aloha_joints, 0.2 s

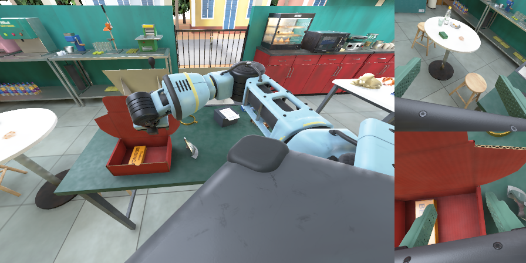R joints 116 40 -100 109 -121 91 105, 555 -234 1020, 48 -32 -82, -56 -83 -1, 72. L joints 34 78 30 129 67 -75 -138, 453 448 1301, 94 3 -33, 7 -99 13, 110. Torso joints 463. Base. Head -45 43. Camera 137 -59 1386, 52 -52 -68, -70 -71 0
[0.598, 1.366, 0.526, 2.247, 1.162, -1.315, -2.404, 1.00, 2.019, 0.691, -1.743, 1.903, -2.118, 1.593, 1.833, 0.66, 0.463, 0.000, 0.000, 0.000, -0.781, 0.742]

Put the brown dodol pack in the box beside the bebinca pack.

[0.597, 1.367, 0.524, 2.248, 1.160, -1.315, -2.401, 1.00, 2.027, 0.888, -1.754, 2.083, -2.149, 1.576, 1.795, 0.66, 0.463, 0.000, 0.000, 0.000, -0.778, 0.743]
